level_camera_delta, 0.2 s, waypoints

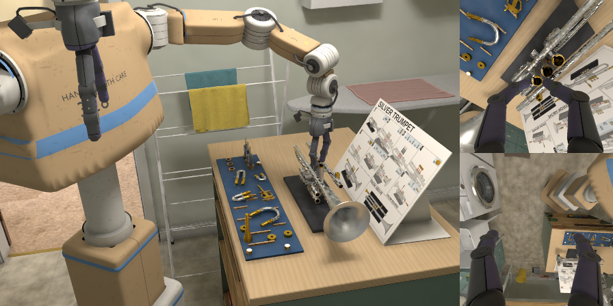R -200 215 596, 0 100 0, -17 0 99, 126, tips 0 -74 146, 0 74 147. L 231 622 1177, -1 100 0, 59 0 81, 21, tips 0 19 145, 0 -18 146. Base. Camera 784, -3 44 90, 100 6 0

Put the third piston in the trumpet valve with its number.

R500500500 L493486510500506500504t500501500i500498500 B500500500
